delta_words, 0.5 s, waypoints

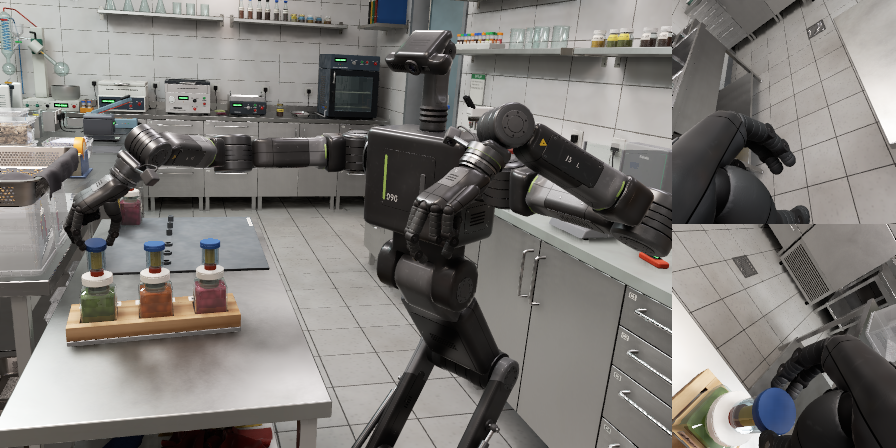R -473 379 1170, -10 98 15, -87 -2 -49, 36, tips 15 21 124, 25 72 126, 6 71 125, -10 43 56, -22 42 51. L 167 282 896, 0 100 -1, 88 0 48, 37, tips 15 -21 125, 24 -73 125, 7 -73 125, -10 -40 66, -21 -39 59. Base. Camera 585, 1 26 96, 100 -5 0

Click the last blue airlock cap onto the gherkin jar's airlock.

R left 1 down 5 away 2 tipnear 10 tipright 6 close 14t501514497i499492499m500494498r500500500l500500500 L right 0 tipaway 0 open 1t500500500m500500499r500500500l501500500 B500500500
